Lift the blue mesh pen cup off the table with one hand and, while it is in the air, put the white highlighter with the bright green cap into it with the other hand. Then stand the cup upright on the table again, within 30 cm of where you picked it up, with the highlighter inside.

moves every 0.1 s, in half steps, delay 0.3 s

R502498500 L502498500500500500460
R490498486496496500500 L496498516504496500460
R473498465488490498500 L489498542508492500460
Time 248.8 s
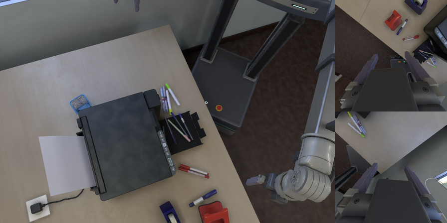C570 R468697427500600500409500541080e492634434 L581697256500600500409500541080e592634279

R452496439480484499500 L478498573514486502500
R438492422472478497500 L469496597518480501500
R434488412470474497500 L463494607522476501460
R433484410468474497500 L461492609522476501465
R437480410468474497500 L461490609522476501500
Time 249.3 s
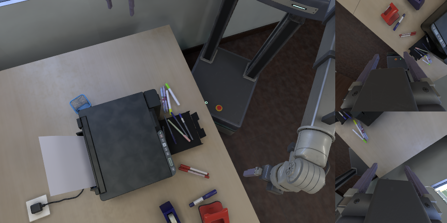C570 R460697416502599488405506531080e483634431 L577697269499600508405496532063e589634286

R442476414468476497500 L459488607522478501500
R444472416468474497500 L457486607524476501500
R446470419468474497500 L455484605522476501500
R448466421468474497500 L453484603522476501500
R450462423468476497500 L453482603522476501500
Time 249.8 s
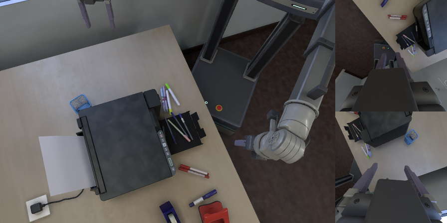C570 R444692393511592463401514505080e461634424 L566695297495596526401492510028e583634301

R452460427468476495500 L451478601524476501500
R454458431468474497500 L449478599524478501500
R454454435468474497500 L447476600522478501500
R456452441468476497500 L447476596522476501500
R458450445468476497500 L447474594522476501500
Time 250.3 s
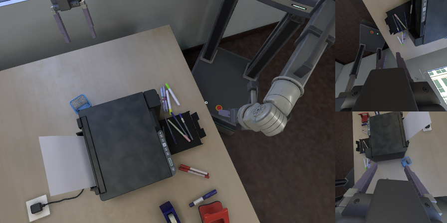C570 R431684374525578443404516479080e439634417 L553691322487590542401491488028e577634316

R461448447468474497500 L445472592522476503500
R461446453468474497500 L444470590522476503500
R461444457468474495500 L442470588522476501500
R465448465470478497500 L446472578520478501500
R469452471474480497500 L452472567518482501500
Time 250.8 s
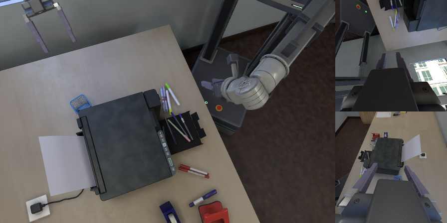C570 R420672360542560432412509454080e418634410 L538685346475580555406494466028e571634331

R477462481480484497500 L463476553516486502500
R484470486484488498500 L473482539512488502500
R492480492490492498500 L485488522
R498488496 L494494510
L500496502
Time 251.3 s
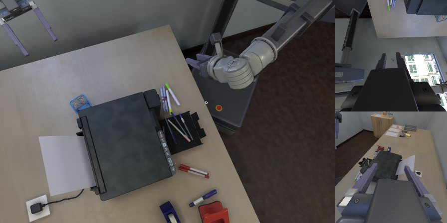C570 R412662354555544429421501439080e402634405 L527679362466572561412500452028e566634341

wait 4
R504496500 L504498500
R506496500 L506498500
hold
hold
hold
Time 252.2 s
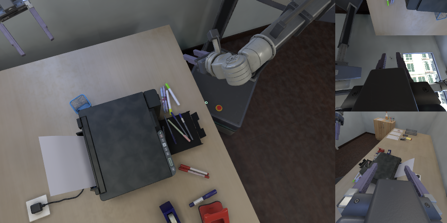C570 R412661353556542429422500438080e401634405 L526679363465571562413500451028e566634342

hold
R502500500 L502500500
R502506500e500510502 L502506500e500510500
R504514500e500518502 L502514500e500518498
R504522500e500528502 L502524500e502528498
R502528500e500532502 L504528500e502532500
R502534500e500538502 L504536500e502538500
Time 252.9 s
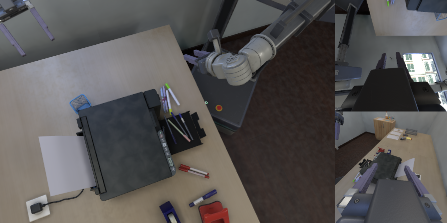C570 R412662353556542429422500438080e401636405 L526680363465571562413500451028e566636342

R502540500e502542500 L504542500e500542500
R504548500e502546500 L502548500e498546502
R504554500e504548500 L502554500e498548504
R504556500e504548498 L502558500e498548504
R504554500e502548500 L502556500e500548504
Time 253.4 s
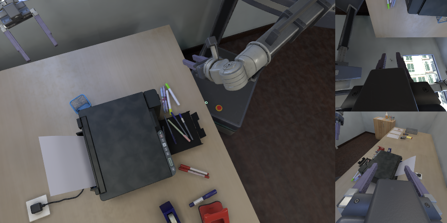C570 R412672353556542429422500438080e401646405 L526689363465571561413500451028e566646342

R502552500e502548500 L502554500e500548502
R502548500496500498500e500548500 L502550498e500548500
R502548500e500546500 L504552500e500546500
R502548500e500546500 L504550500e500546500
R502550500e500548500 L502552500e500548502
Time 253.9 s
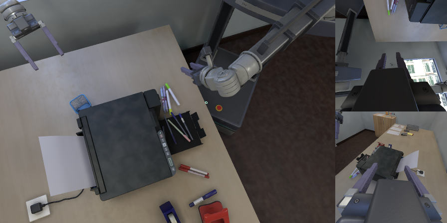C570 R412685353556544430422500438080e401658405 L526703363466572560413500451028e566658342

R502550500e500548500 L502550500e500548500
R502550500e500548500 L502552500e500548500
R502550500e500548500 L502552500e500548502
R504550500e502548500 L502552500e500548502
R502550500e502546500 L502552500e500546502
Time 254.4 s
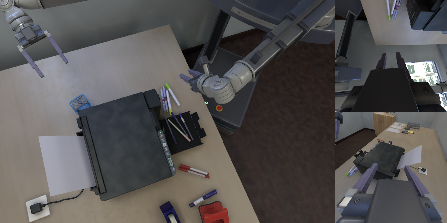C570 R412697353556544429422500438080e401671405 L526715363466572561413500451028e566671342

R502548500e500548500 L502550500e500548500
R502548500e500548500 L502550500e500548500
R502550500e502546500 L502550500e500546500
R502552500e502548500 L502552500e500548502
R502550500e502546500 L502552500e500546502
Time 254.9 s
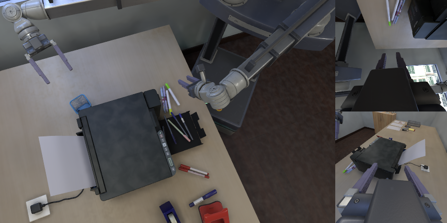C570 R412710353556544429422500438080e401683405 L526727363466572561413500451028e566683342

R504550500e502548500 L502554500e500548502
R504550500e502548500 L502554500e500548502
R502550500e500548500 L502552500e500548500
R502548500e500548500 L502550500e502548500
R502548500e500548500 L502550500e502548500
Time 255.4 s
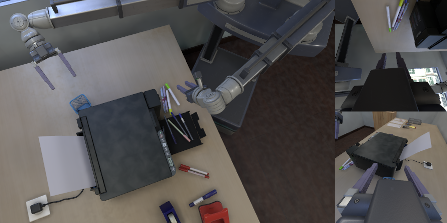C570 R412722353556544429422500438080e401696405 L526740363466572560413500451028e566696342

R502550502e500548500 L502550500e500548500
R502550502e500546500 L502552500e500546500
R502550500e500548500 L502552500e500548502
R502548500e500548500 L502550500e500548500
R502548500e500548500 L502550500e500548500
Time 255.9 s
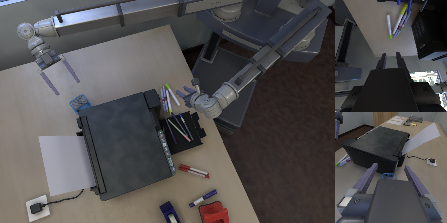C570 R412735353556544429422500438080e401708405 L526752363466572561413500451028e566708342

R502550500e500548500 L502552500e500548500
R502550500e500546500 L502550500e500546502
R502548500e500546500 L502550500e500546500
R502544500e500548500 L502546500e502548498
R502538500e498548502 L502540500e504548496
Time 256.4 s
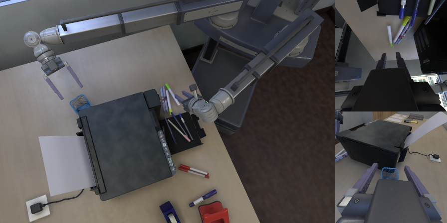C570 R412747353556544429422500438080e401721405 L526765363466572560413500451028e566721342

R502530500e498540502 L502532500e502540496
R502522500e500528500 L502524500e502528498
R502514500e500518500 L502514500e500518500
R502506500e500510500 L502508500e500510500
hold
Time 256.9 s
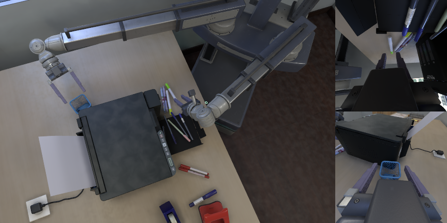C570 R412758353556542429422500438080e401731405 L526775363465571562413500451028e566731341

L502498500
hold
hold
R506508494504500504500 L502504500498498498500
R510520488510500508500 L502510500494498496500
R515530482514500510500 L502516500490500494500
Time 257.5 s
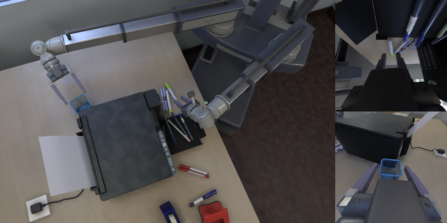C570 R412759353556542429422500438080e401733405 L526777363465571562413500451028e566733341

R517532482514502512500 L502520498486500492500
R521534477514502514500 L502524498484500490500
R521532475514500514500 L504524500484500490500
R519526475514500510500 L502522500484500492500
R515518480510500508500 L502518500486500494500
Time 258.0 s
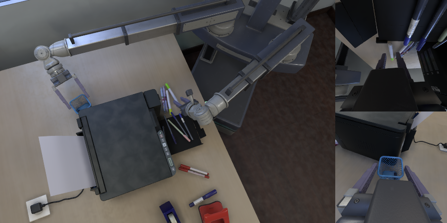C570 R415767349552554433421500439080e407733399 L526782363469578554413500450028e564733345

R516512484506500506500 L502512498490500494500
R512506488504500504500 L502510498492500496500
R510502492 L502506500494500496500
R508498494 L502504500496500498500
R506498496 L502500500
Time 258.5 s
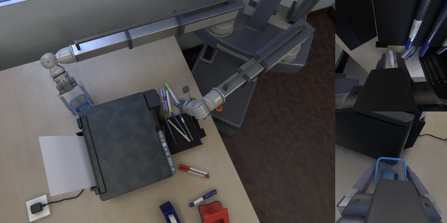C570 R419772344548562438421500438080e412733392 L526786363474585546413500451028e562733350

hold
hold
R502496500500500500500
hold
R502496500500500500496 L502498500500500500496
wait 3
R502498500500500500496
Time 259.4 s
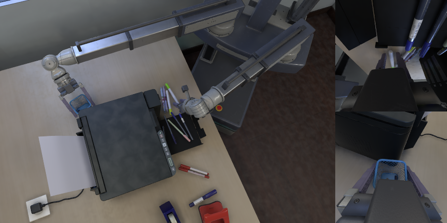C570 R420772343548562438421500438080e413733391 L526787363475586544413500451028e562733351

L502498500500500500496
R502498500500500500496
L502498500500500500496
hold
L502498500500500500496
